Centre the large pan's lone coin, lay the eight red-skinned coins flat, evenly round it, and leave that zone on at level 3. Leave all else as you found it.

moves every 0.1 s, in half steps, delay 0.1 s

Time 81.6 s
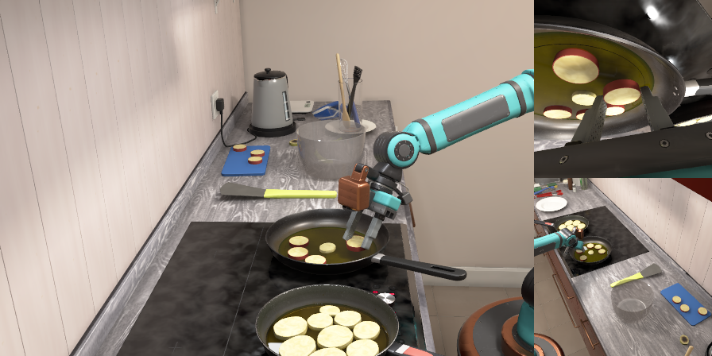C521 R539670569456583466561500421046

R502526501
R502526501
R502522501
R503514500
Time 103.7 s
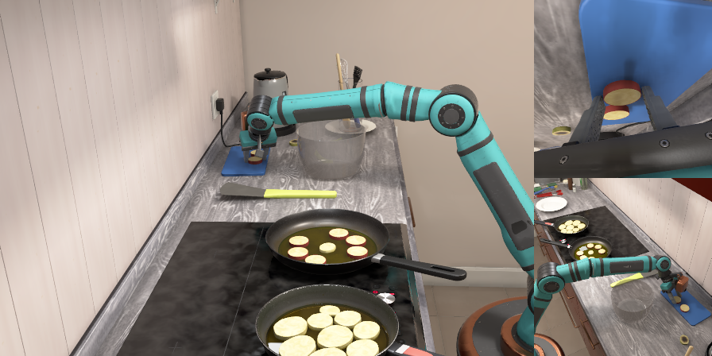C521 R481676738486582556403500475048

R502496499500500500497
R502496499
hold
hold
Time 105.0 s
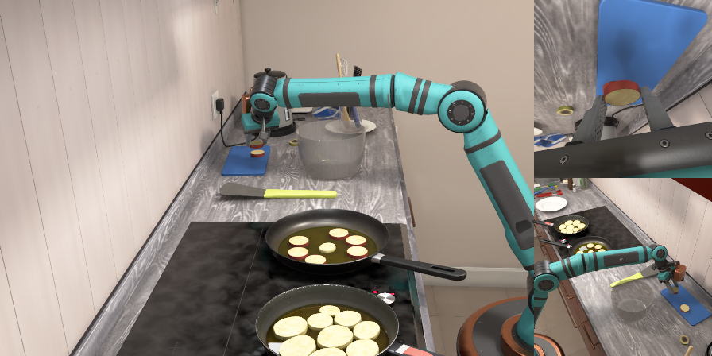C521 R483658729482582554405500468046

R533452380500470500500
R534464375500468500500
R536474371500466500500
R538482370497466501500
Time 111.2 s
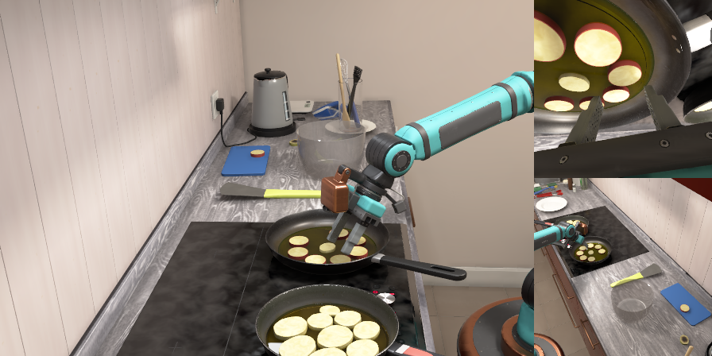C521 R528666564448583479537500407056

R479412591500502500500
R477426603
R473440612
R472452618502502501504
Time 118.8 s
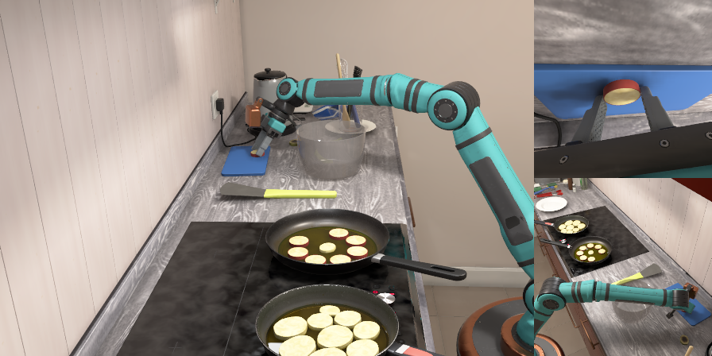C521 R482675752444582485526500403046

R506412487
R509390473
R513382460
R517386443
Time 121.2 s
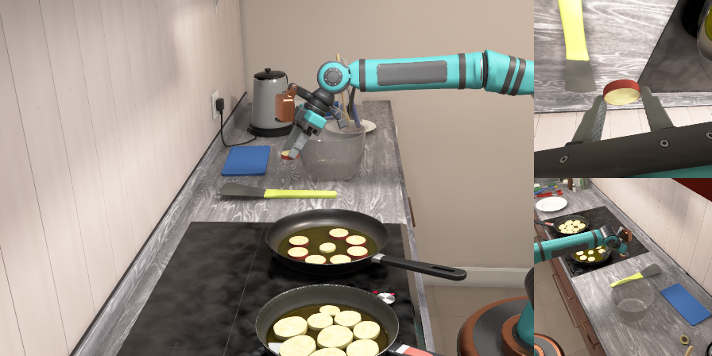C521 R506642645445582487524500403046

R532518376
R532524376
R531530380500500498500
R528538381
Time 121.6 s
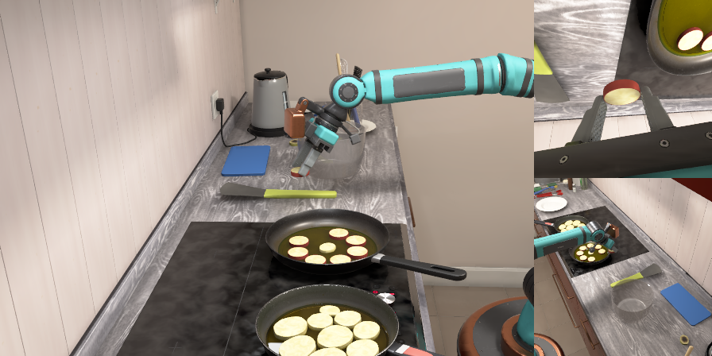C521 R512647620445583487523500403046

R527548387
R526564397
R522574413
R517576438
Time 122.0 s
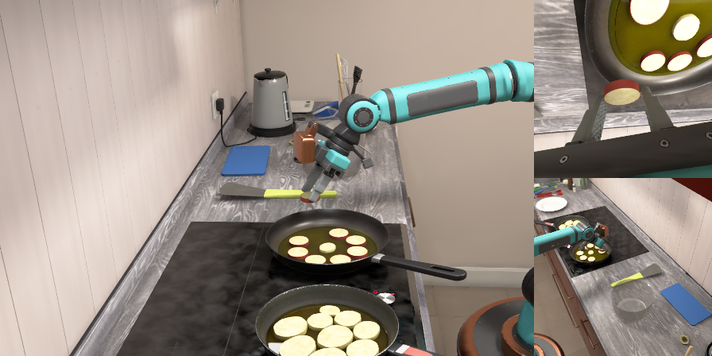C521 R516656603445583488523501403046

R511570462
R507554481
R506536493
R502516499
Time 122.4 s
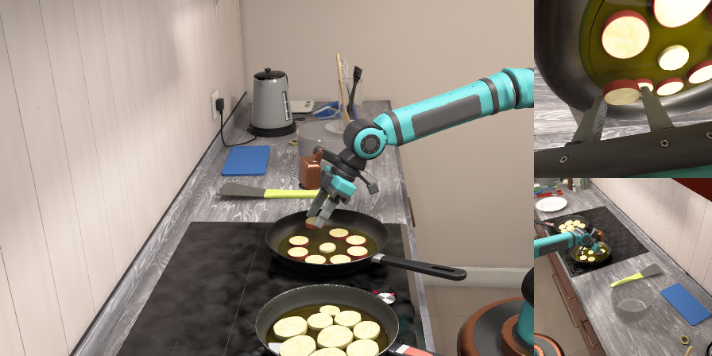C521 R518668596445583487523500403046

hold
hold
hold
hold
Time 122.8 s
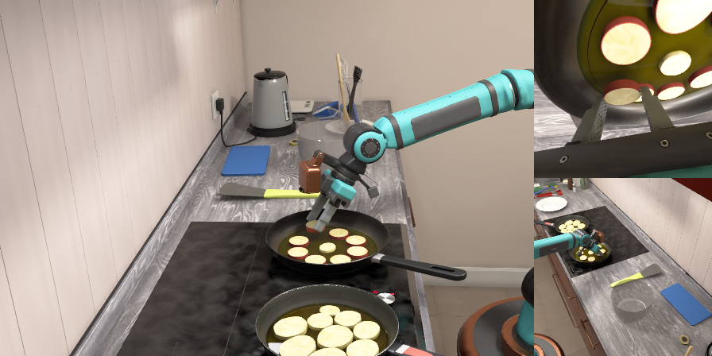C521 R518670596446583487523500403046

hold
R502498500
hold
hold
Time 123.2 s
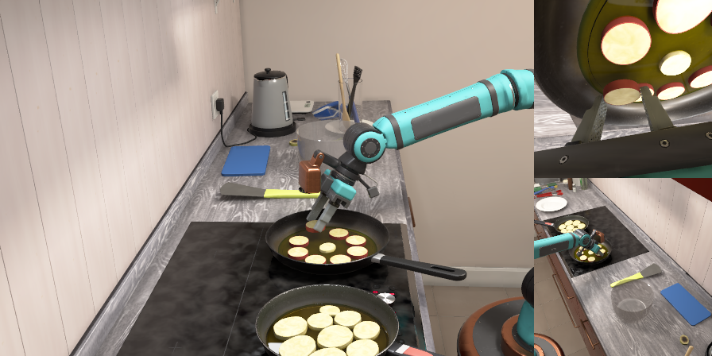C521 R518670596446583487523500403046

R502508500
R502518500
R502526500
R502526500
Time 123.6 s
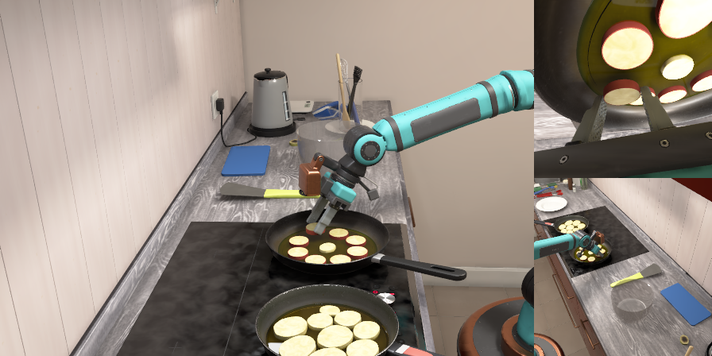C521 R518672596446583487523500403046

R502520500
R502512500
hold
hold
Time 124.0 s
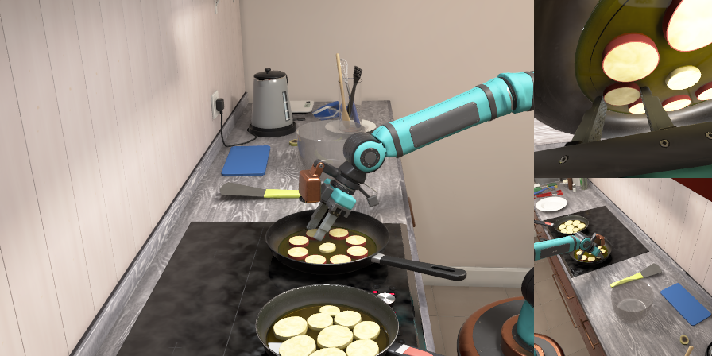C521 R518676596446583487523500403046

R502500500
hold
hold
R502500500500500500510
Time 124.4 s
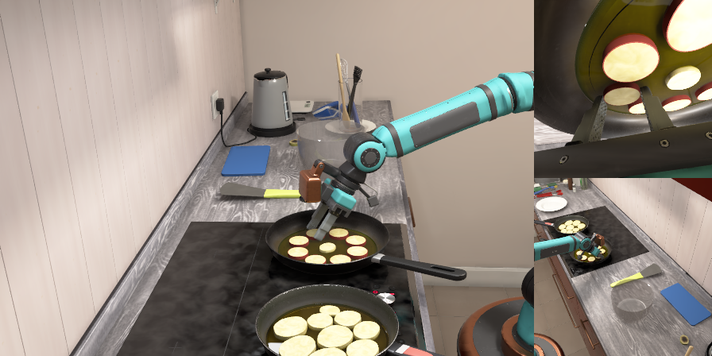C521 R518676596445583487523500403046

hold
hold
hold
hold
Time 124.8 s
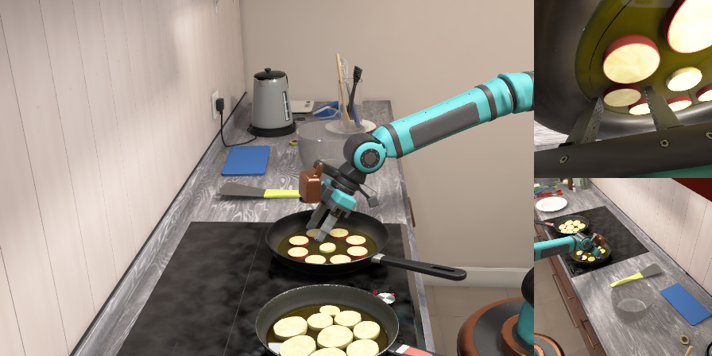C521 R518676596446583487523500403056

hold
R502486500
R502470500
R505440497
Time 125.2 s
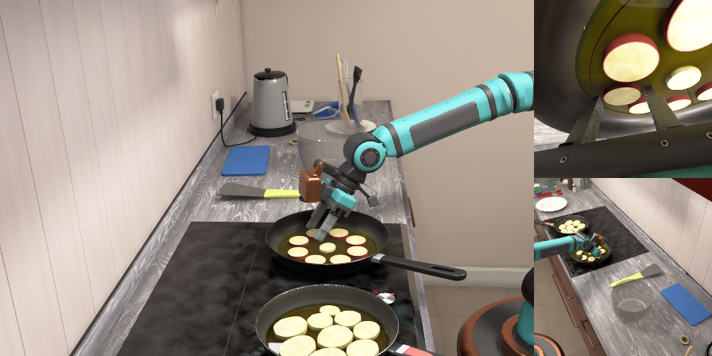C521 R518675596446583487523500403056

R509418490500498498495
R519400472502490492500
R531402450503484486480
R544418425506480483500
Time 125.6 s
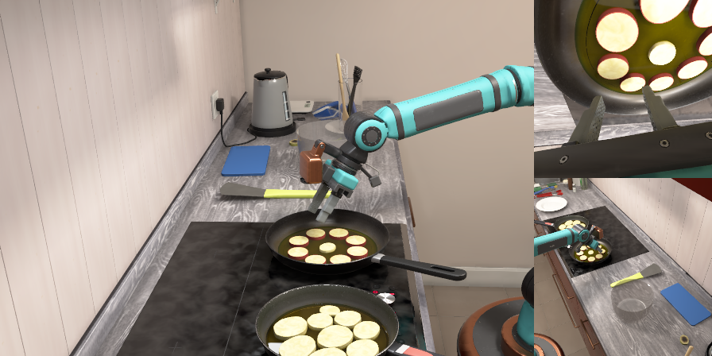C521 R520661593448584486526500404041

R554442407507476481479
R563468396509474480500
R566486390508472477489
R568498388510472476500
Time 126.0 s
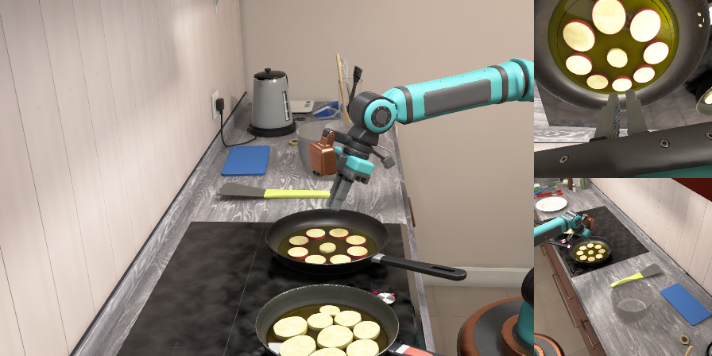C521 R529651576461591484540501408000

R568500388511470476500
R569504389512472477500
R567506389512472479500
R565522392512474481500
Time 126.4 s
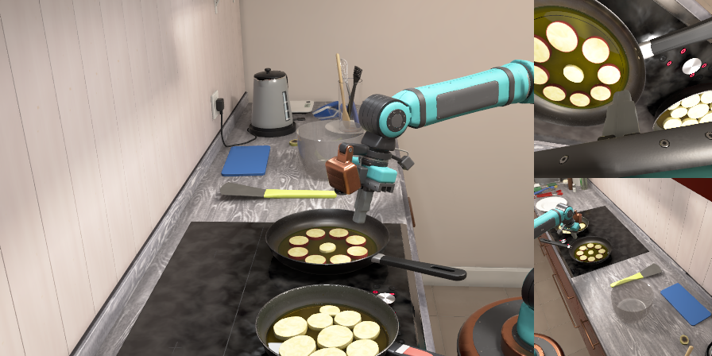C521 R543652554479597486558501418000

R560538398512476484500
R549564414508482486500
R535584433506486489500
R520586456
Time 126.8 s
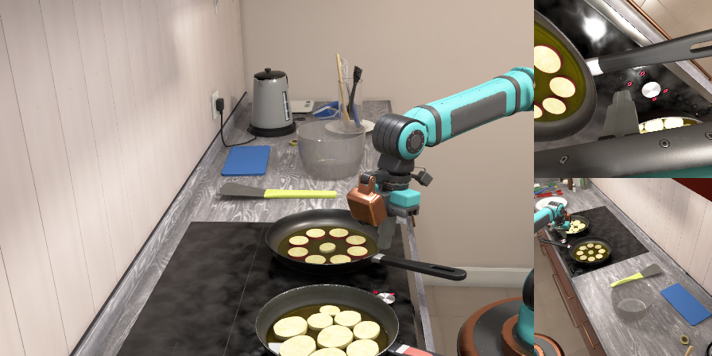C521 R551660538488599490567501426000

R509576476
R504554490
R501536499
R501516501
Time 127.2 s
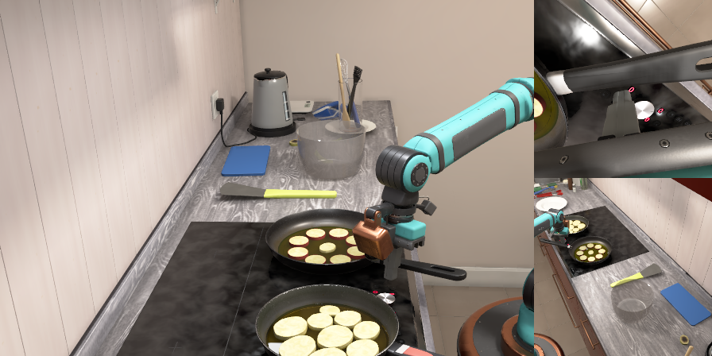C521 R553673534490599491568500427000

hold
hold
hold
hold
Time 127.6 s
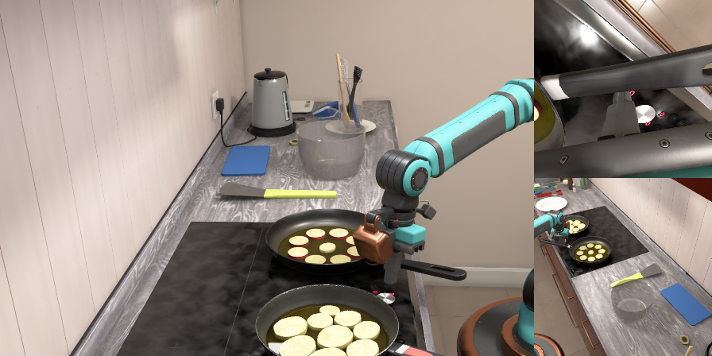C521 R553674534490599491568500427000

hold
hold
hold
R500496503
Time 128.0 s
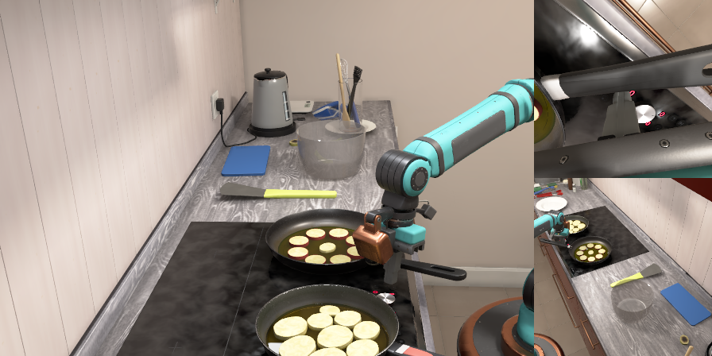C521 R553674534490599490568500427000

hold
hold
R501498501
hold
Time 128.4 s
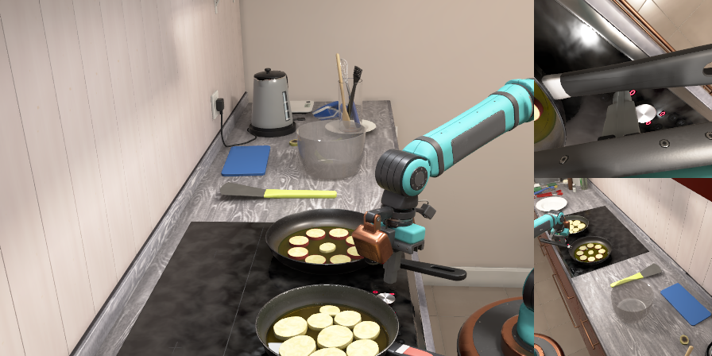C521 R552674534490599490568500427000

R501502501
R500510503
R500516503
R500516503
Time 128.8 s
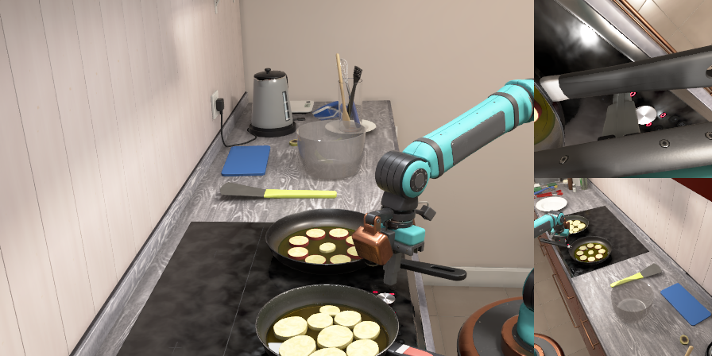C521 R552676534490599490568500427000

R501512501
R501508501
R501506501
R501504501
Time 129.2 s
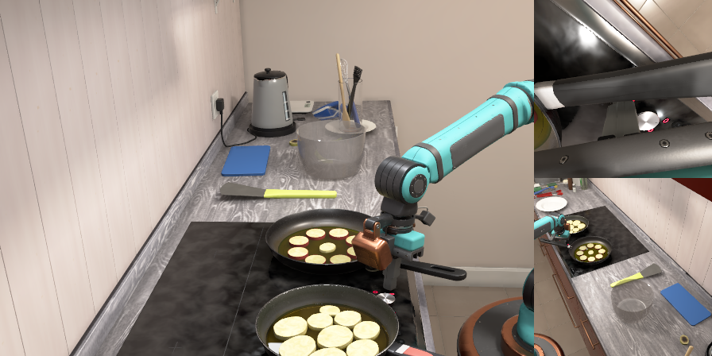C521 R552678534490599491568500427000

R501504501
hold
R501504501
R501506501
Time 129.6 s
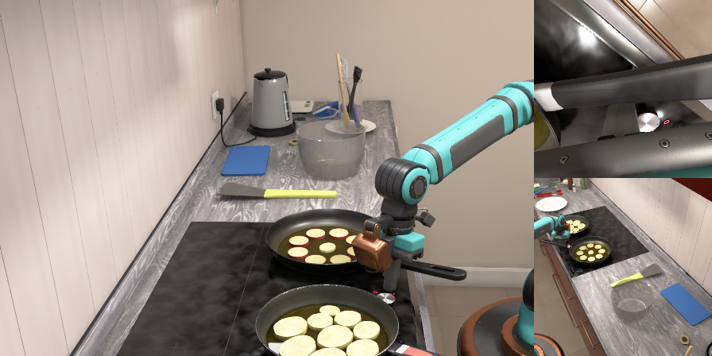C521 R552679534490599490568500427000

R501508501
R501510501
hold
hold
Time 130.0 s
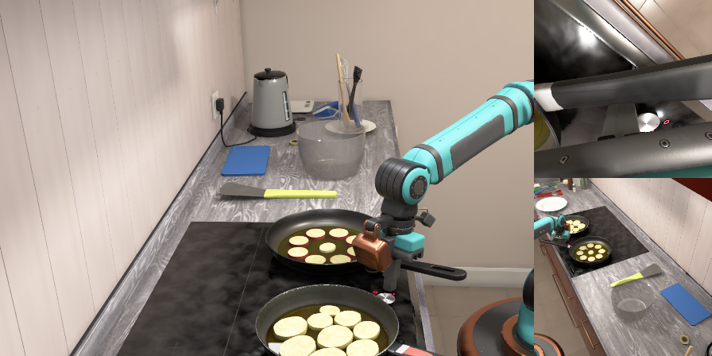C521 R552679534489599490568500427000

R501496501
R501482501501498499540
R501466496503484497540
R500458489505470494540
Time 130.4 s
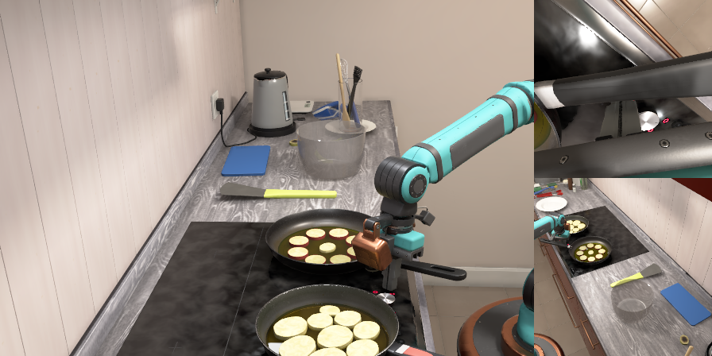C521 R552677534490599491569500428013

R496464479507460493529
R490476471510458493500
R488488466511458494500
R488494465510458493500
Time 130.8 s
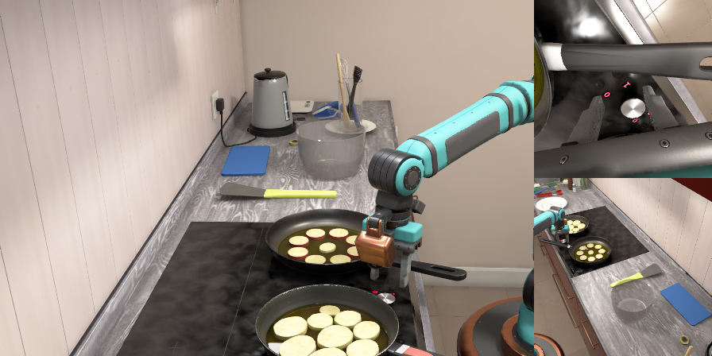C521 R551672529496600495586501449052

R487506466509460495500
R487516469507464496500
R491526478506476498500
R495530487
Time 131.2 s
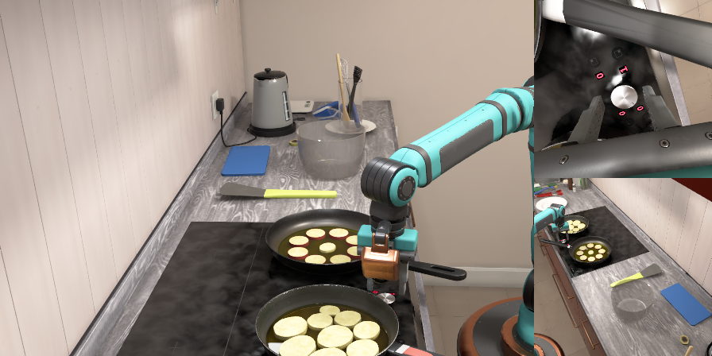C521 R548674523500600499595500469052

R499526496
R502518499
hold
hold
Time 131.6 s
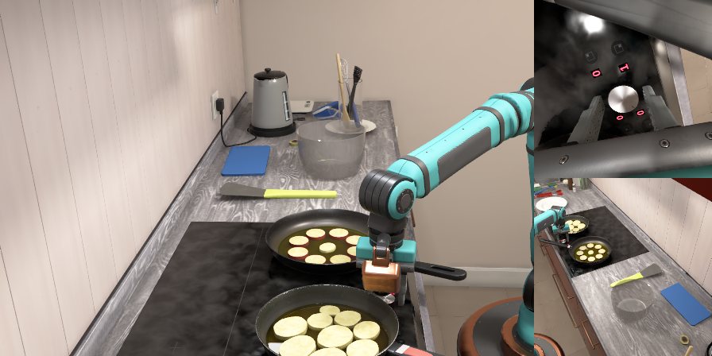C521 R548679522500600500596500471052

R501498504
R501498504500500500496
hold
R501498502500500500496
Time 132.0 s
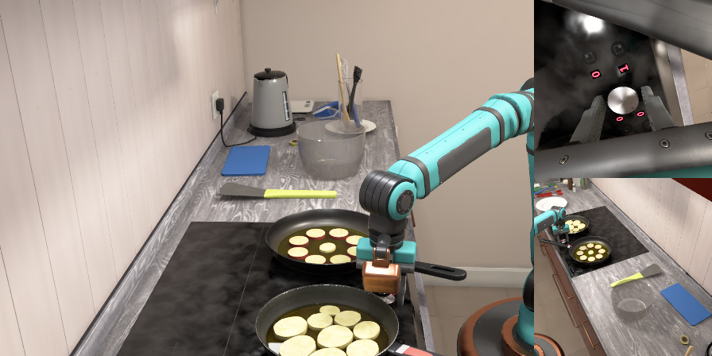C521 R548679522500600500596500471048

hold
R501496502500500500496
hold
R502496501498500501496
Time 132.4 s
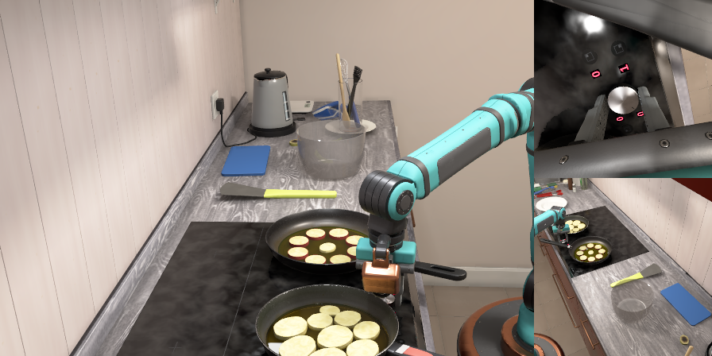C521 R548679522500600500596500471041

hold
R501498502500500500496
hold
hold
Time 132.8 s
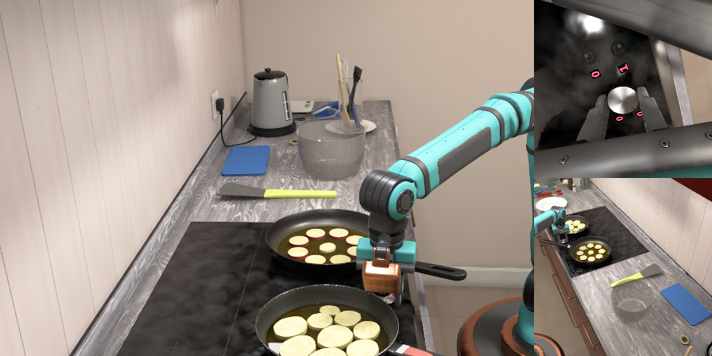C521 R548679522500600500596500471038

hold
R501498502500514500500
R501498502498528501500
R501498502498544501500
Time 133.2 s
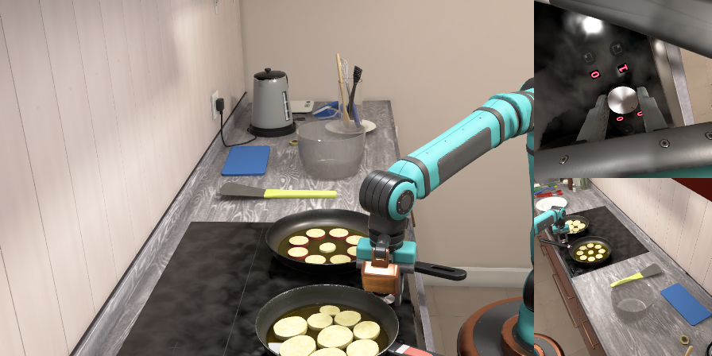C521 R548679522500600500594500467038

R501498502500554500500
R501498502500562500500
R501498502500564500500
R501498502500566500500
